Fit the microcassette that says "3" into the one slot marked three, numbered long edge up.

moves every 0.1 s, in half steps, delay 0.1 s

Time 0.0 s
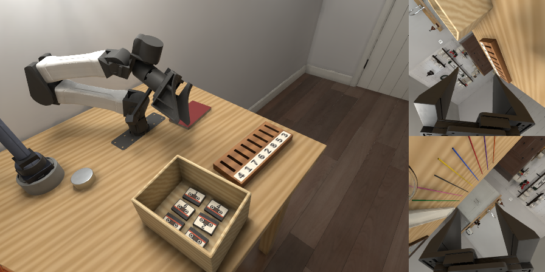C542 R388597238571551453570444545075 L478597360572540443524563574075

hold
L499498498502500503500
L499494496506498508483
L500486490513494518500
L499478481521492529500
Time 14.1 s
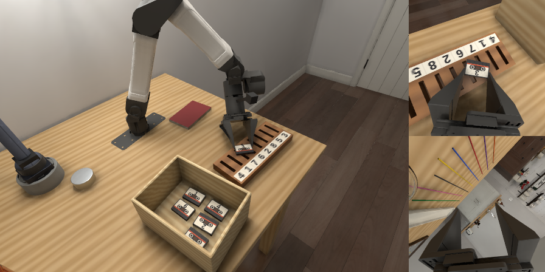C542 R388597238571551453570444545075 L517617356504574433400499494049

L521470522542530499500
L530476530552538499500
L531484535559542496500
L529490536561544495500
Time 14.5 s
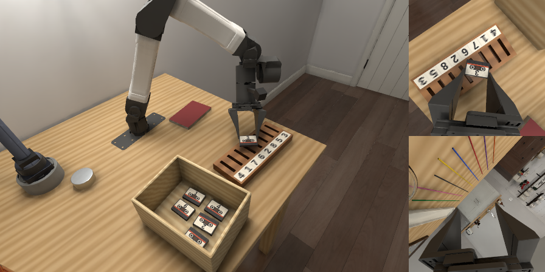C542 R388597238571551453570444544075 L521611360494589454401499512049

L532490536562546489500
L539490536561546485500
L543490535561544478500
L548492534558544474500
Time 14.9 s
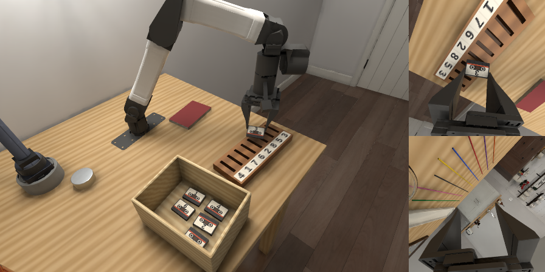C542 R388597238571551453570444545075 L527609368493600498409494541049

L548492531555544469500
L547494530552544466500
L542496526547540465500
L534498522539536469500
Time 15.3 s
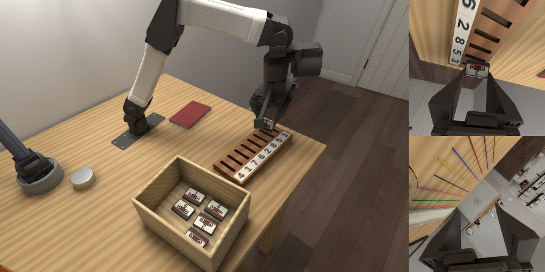C542 R388597238571551453570444544075 L536608374517592534423491563049

L526502515527526475500
L517506510518516484500
L508510504
L501512502
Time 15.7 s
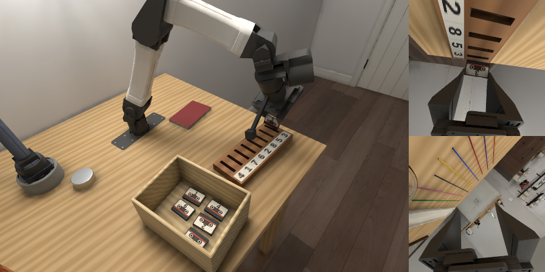C542 R388597238571551453570444545075 L542609378539579547435488575049

hold
hold
hold
L504502505
L508506507500500500500
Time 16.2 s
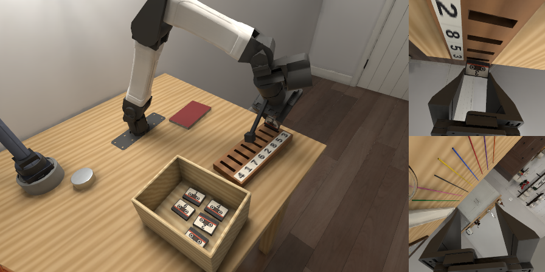C542 R388597238571551453570444545075 L542611378540578548435488575049

L504512505498500501500
L499516506500500503500
L497514502502500499500
L500510497502502496500
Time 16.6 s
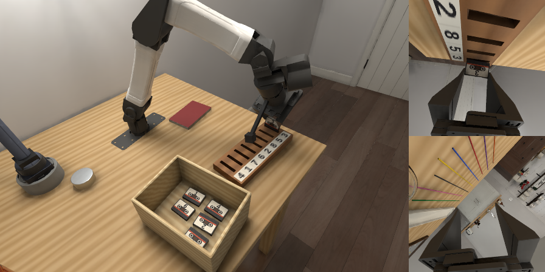C542 R388597238571551453570444545075 L542613379540579547435488575049

L500510500502500493500
L500516500504500492500
L499516498506500488500
L500512497506502485500
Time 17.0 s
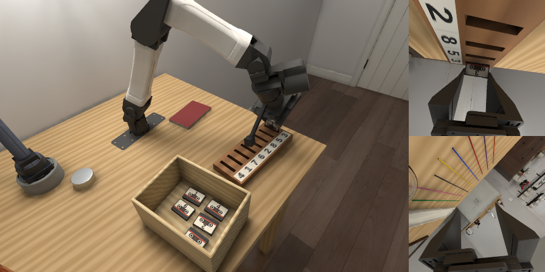C542 R388597238571551453570444544075 L542615379543576548435489575049

L499510498505502486500
L497508500504500492500
L497506500502500496500
hold
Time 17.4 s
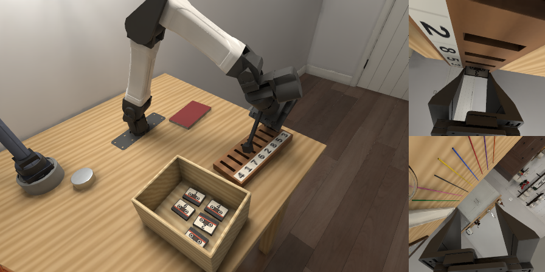C542 R388597238571551453570444545075 L542617378549571551434492575049

hold
L497506500501500502526
hold
hold
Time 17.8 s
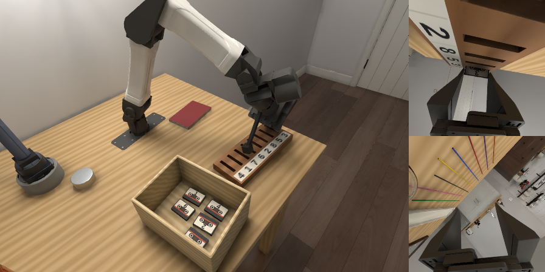C542 R388597238571551453570444545075 L542617378550570551434492575062

hold
L497502500
L498492501
L498480501
L499462498496502501500
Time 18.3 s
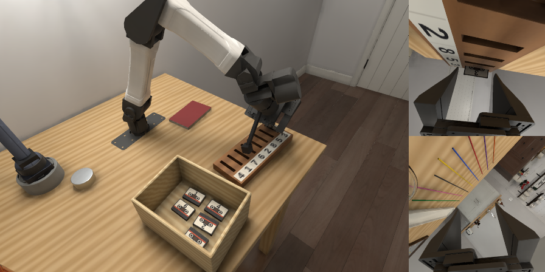C542 R388597238571551453570444545075 L542617379549570551434491575075

L497446500490502500500
L489432496478508504500
L479424495469514508500
L475424496461518511500
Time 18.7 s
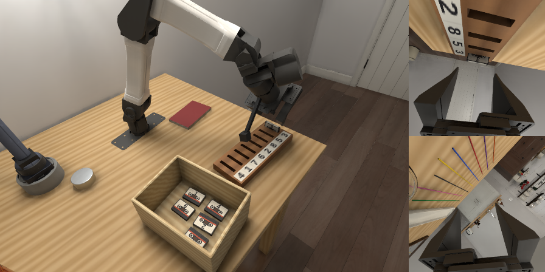C542 R388597238571551453570444545075 L540607378549576542437497578075

L474430495458518514500
L476446495464516512500
L483462498476512508500
L490478500488506504500
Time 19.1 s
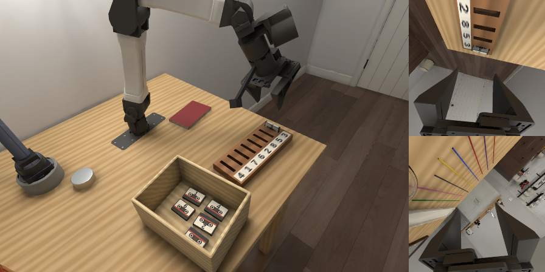C542 R388597238571551453570444545075 L536595377546587516446513583075

hold
hold
hold
hold
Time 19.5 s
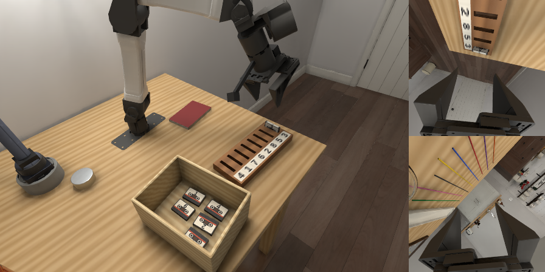C542 R388597238571551453570444545075 L535594377545589513447515583075

hold
hold
hold
hold
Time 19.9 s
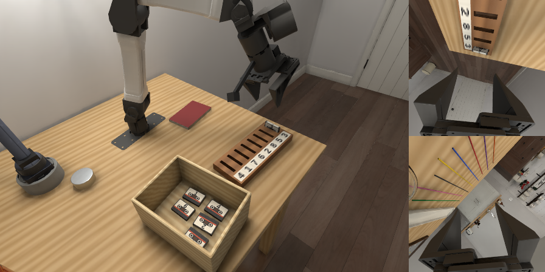C542 R388597238571551453570444545075 L535594377545589513447515583075

hold
hold
hold
hold
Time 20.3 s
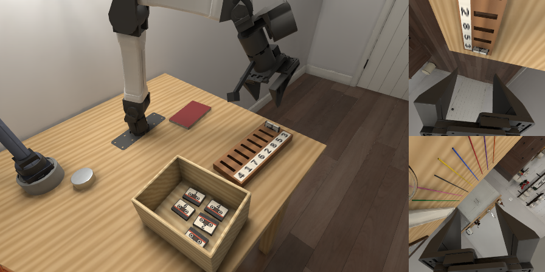C542 R388597238571551453570444545075 L535594377545589513447515583075

done
